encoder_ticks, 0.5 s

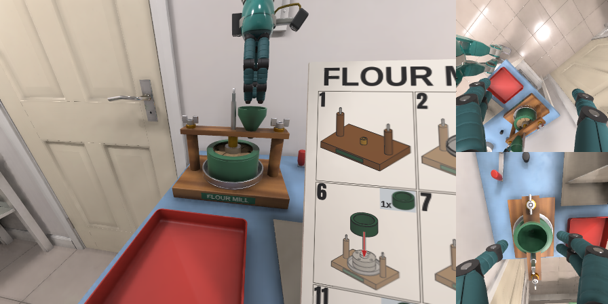R joints 125 52 -112 84 -58 75 68, 520 -163 1048, -1 -2 -100, -92 39 0, 79, tips 0 -48 146, 12 48 147, -12 48 147. L joints 124 72 -91 103 -61 92 78, 425 201 1146, 0 -1 -100, 92 38 0, 126, tips 0 75 145, 12 -74 147, -12 -74 147. Torso joints 477. Base. Head -14 24. Camera 198 -23 1065, 88 -23 -41, -25 -97 0
3465,2643,777,3001,1392,2903,2821,79,0,-48,146,12,48,147,-12,48,147,3464,2865,1018,3221,1356,3090,2935,126,0,75,145,12,-74,147,-12,-74,147,477,0,0,2048,1885,2322

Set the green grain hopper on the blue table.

3453,2640,774,3005,1385,2888,2824,79,0,-49,146,12,48,147,-12,48,147,3464,2864,1018,3220,1356,3090,2935,126,0,75,145,12,-74,147,-12,-74,147,477,0,0,2048,1885,2322
